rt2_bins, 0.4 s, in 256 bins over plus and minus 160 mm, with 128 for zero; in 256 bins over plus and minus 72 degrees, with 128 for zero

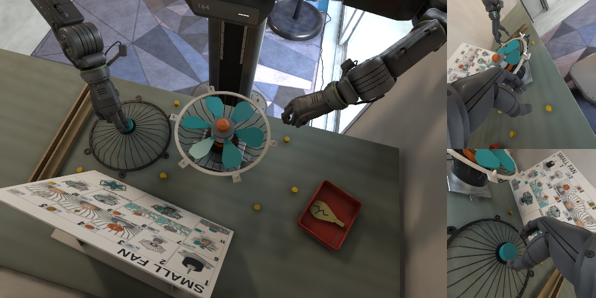R 480 -192 101, 0 0 -100, 81 58 0, 55, tips 13 5 105, 20 73 105, 5 74 105, -8 34 56, -18 33 50. L 381 261 131, 0 0 -100, -27 96 0, 28, tips 12 -19 104, 20 -60 105, 5 -60 105, -8 -34 55, -18 -33 50. Base. Camera 793 144 732, -42 -7 -90, -25 97 4

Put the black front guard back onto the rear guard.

0 128 128 128 128 128 128 80 128 128 128 128 128 128 128 128 128 128 128 128 128 128 128 127 130 84 127 128 126 166 128 128 128 128 128 128 128 128 128 128 128 128 128 128 128 128 128 128
